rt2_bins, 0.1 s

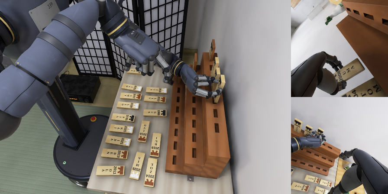R 541 -103 1205, 0 -1 -100, 100 0 0, 96, tips 15 -12 123, 24 105 124, 6 106 125, -10 40 67, -21 39 59. L 745 46 1065, 98 20 -2, -20 98 1, 30, tips 14 -24 124, 24 -69 125, 6 -69 125, -10 -43 56, -22 -42 51. Base. Camera 708 -489 1585, -27 60 -76, 93 36 -5

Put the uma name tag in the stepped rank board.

0 128 128 128 128 128 128 0 128 128 128 128 128 128 128 128 128 128 128 128 128 128 128 128 128 128 128 128 128 214 128 128 128 128 128 128 128 128 128 128 128 128 128 128 128 128 128 128
